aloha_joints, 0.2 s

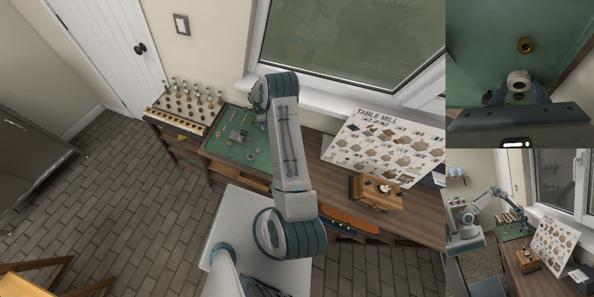R joints -26 60 -7 79 -26 52 -57, 634 128 29, 6 -45 -89, 99 14 -1, 53. Torso joints 539. Base. Camera -14 174 754, 47 18 -87, 35 -94 0
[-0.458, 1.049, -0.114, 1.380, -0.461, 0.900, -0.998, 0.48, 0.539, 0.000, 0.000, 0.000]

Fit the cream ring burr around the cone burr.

[-0.457, 1.050, -0.114, 1.379, -0.461, 0.899, -0.998, 0.20, 0.539, 0.000, 0.000, 0.000]
